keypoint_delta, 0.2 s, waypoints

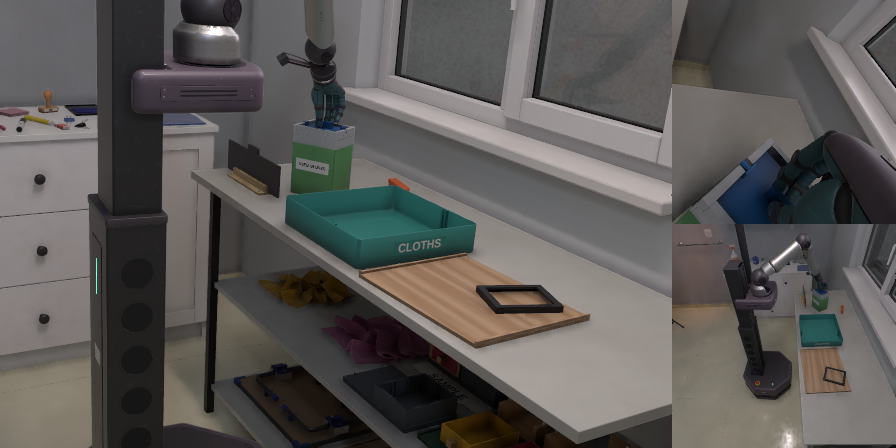R -5 467 2273, 1 100 2, 22 -2 97, 3, tips 15 40 124, 21 60 125, 4 55 125, -12 52 121, -27 54 109. Base. Camera 660, 2 31 95, 100 -7 0

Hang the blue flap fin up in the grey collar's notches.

R510510496489500508487500500t500504499i500498499m500498499r500499499 B499500500
